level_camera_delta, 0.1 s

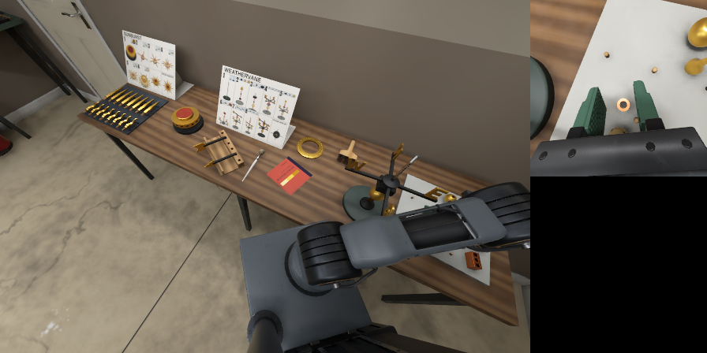R 659 713 291, 5 71 70, 100 0 -7, 37. Base. Camera 786, 0 84 54, 100 0 0

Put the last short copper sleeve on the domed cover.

R500501501 B500500500
